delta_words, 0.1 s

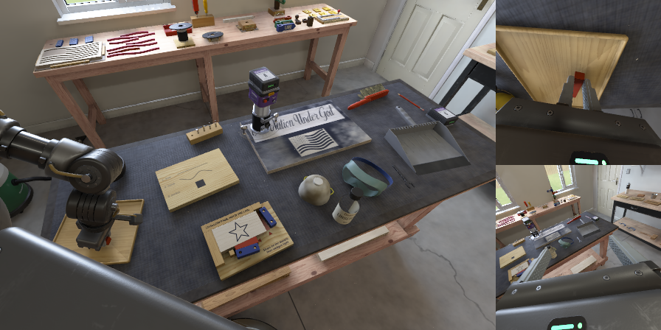R 508 170 -94, 14 29 95, 99 -7 -13, 110. L -401 630 262, -34 94 3, -10 -1 -100, 17. Base. Head 20 50. Camera 670, 0 77 64, 100 0 0

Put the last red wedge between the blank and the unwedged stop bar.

R right 0 L up 18 tipaway 0 close 17 B500500500
